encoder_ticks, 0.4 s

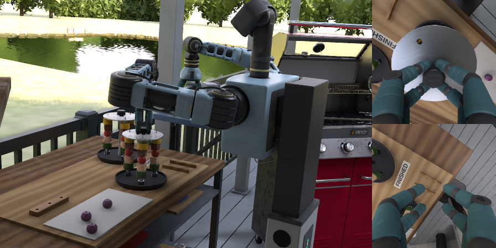R joints 116 59 -97 108 -73 101 14, 438 -251 282, 0 0 -100, -82 -57 0, 27, tips 19 -22 131, 19 22 131, -19 22 131, -19 -22 131. L joints 98 26 -88 98 -83 94 -159, 453 53 210, 0 0 -100, -63 77 0, 5, tips 20 9 130, 19 -12 130, -19 -11 130, -19 11 130. Torso joints 743. Base. Camera -467 1403 639, 47 -85 -24, -87 -50 6
3366,2724,946,3276,1220,3192,2211,27,19,-22,131,19,22,131,-19,22,131,-19,-22,131,3158,2348,1044,3160,1104,3117,239,5,20,9,130,19,-12,130,-19,-11,130,-19,11,130,743,0,0,2048

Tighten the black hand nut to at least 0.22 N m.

3366,2725,946,3277,1220,3192,2211,27,19,-22,131,19,22,131,-19,21,131,-19,-22,131,3160,2348,1045,3160,1107,3120,239,13,20,14,130,19,-17,130,-19,-15,130,-19,15,130,744,0,0,2048
